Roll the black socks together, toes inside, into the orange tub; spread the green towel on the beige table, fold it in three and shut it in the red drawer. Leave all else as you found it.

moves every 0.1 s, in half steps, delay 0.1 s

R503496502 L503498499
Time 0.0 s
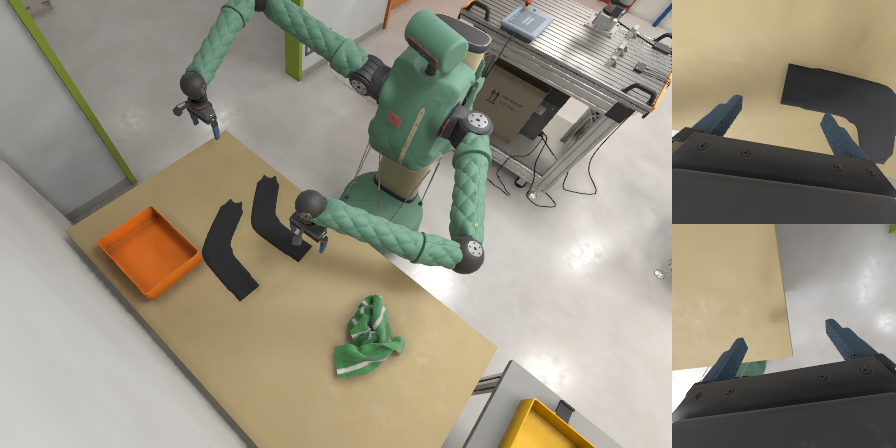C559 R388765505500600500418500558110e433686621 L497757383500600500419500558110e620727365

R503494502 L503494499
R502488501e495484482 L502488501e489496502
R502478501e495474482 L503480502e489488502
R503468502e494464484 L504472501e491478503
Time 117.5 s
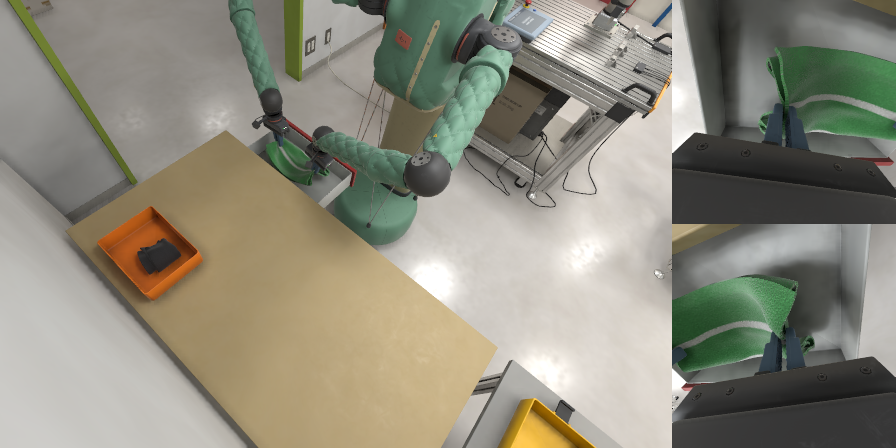C559 R460786512512599490425516565008e416670622 L500786480489599509426486566006e573665390

R503570500e496530464 L503572500
R501552502e498524473 L504552502
R503534500 L504534502
R504512502 L503514500
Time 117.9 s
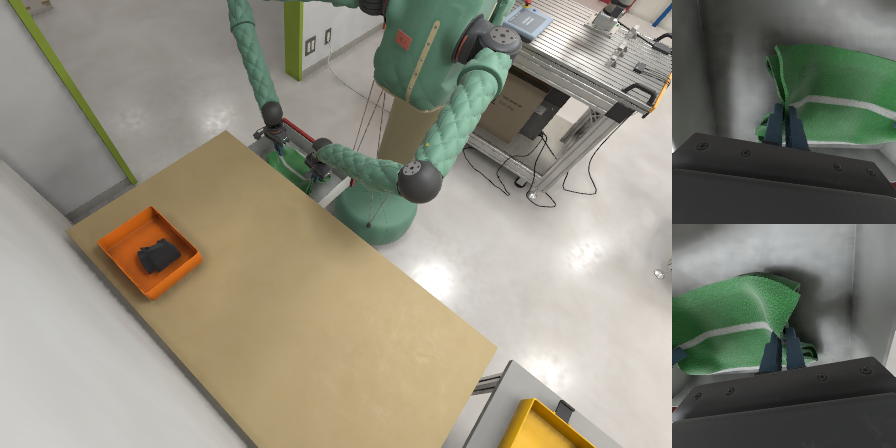C559 R460800512512599490425516565008e416676617 L500800480489599510426485566006e572676392

hold
R503496500
hold
hold
hold
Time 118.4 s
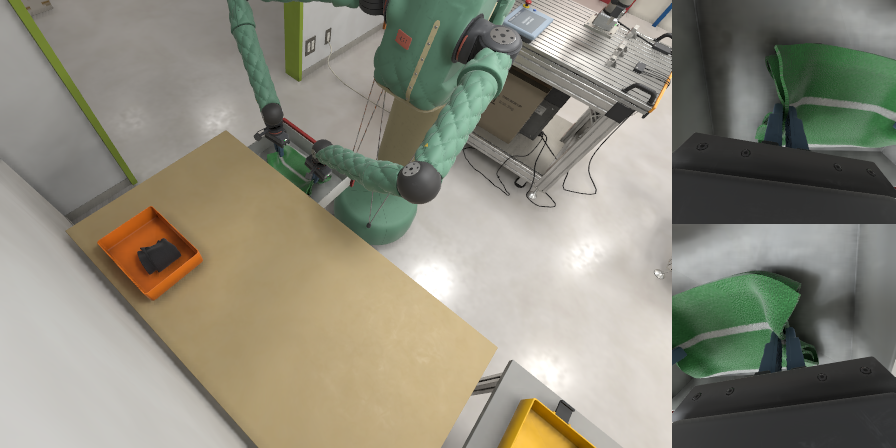C559 R460801512512599490425516565008e416677616 L500801480489599509426485566006e572677393

hold
R502498499 L502498499
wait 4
R503500500 L504500502
R503504500 L503504500
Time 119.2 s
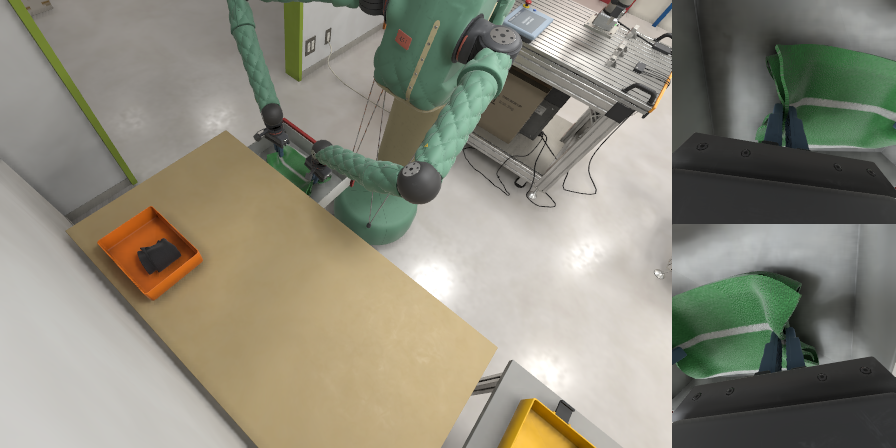C559 R460801512512599490425516565008e416677616 L500802480489599509426485566006e572677393

R503508500 L503508500
R503508500 L503510500
R503508500 L504510502
R503508500 L501508502
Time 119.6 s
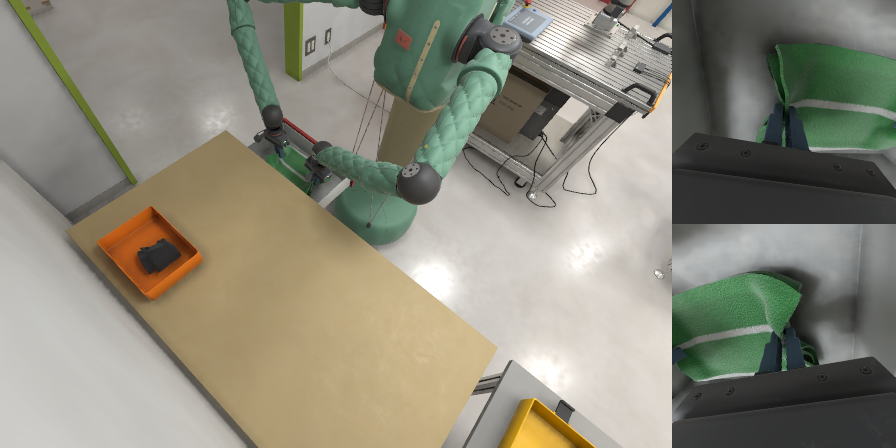C559 R460803512512599490425516565008e416678615 L500804480489599509426485566006e572679393

R503508500 L501508502
R503508500 L503508500
R503510500 L503510500
R503510500 L502510499
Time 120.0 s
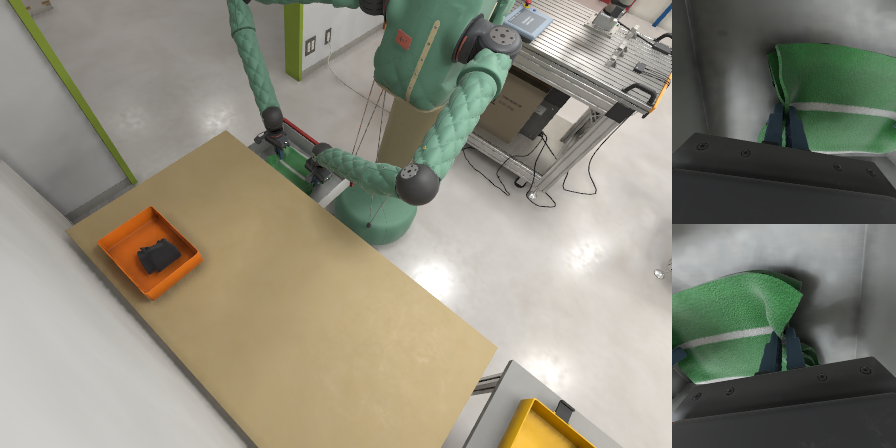C559 R460805512512599490425516565008e416679614 L500806480489599509426485566006e572681394

R503492500 L503494500
hold
hold
hold
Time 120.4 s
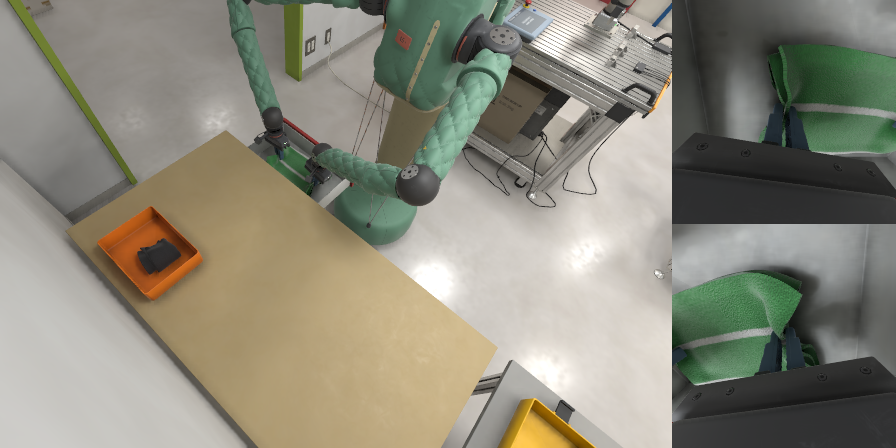C559 R460805512512599490425516565008e416679615 L500806480489599510426485566006e572681393

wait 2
R501498502500500500506
R500496503 L504496499
R498496504500500500514 L506496498500500500515
R495494507 L510496494
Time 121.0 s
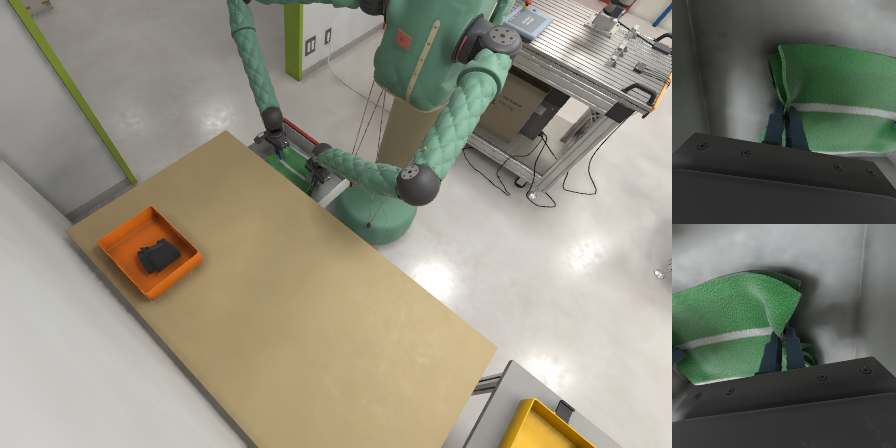C559 R460805512512599490425516565008e416679615 L500806480489599509426485566006e572681393

R492494509500500500531 L513494491501500502533
R489492512 L515492490
R489488512500500500524 L515488490500500500506
R491478511 L515476490
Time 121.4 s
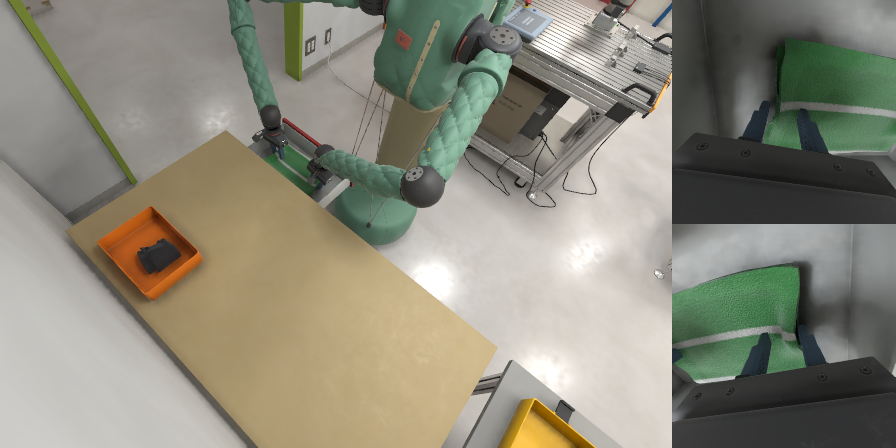C559 R458804514513599490425516565045e416678617 L503805478488599510426485566045e575680392

R492466509 L513462491
R495444507 L510442494
R498424504e500466521 L507424496e505446488
R500408503e501460523 L503406497e502432487
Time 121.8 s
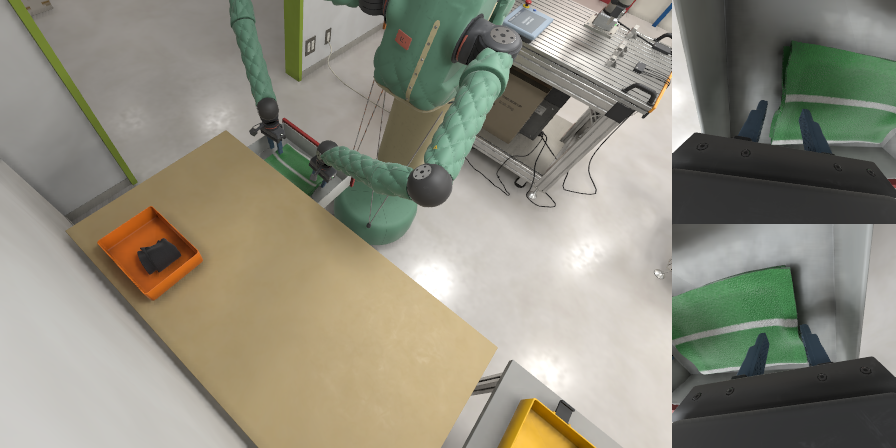C559 R456796516513599490426516565045e417675623 L505796476489599510426485566045e578675389

R500400500 L504400502e505434490
R493402501501500502500 L503408513498500501500e497444497
R480410498 L506426529494500502492e483456504
R455424494503498503500 L508456556488498505500
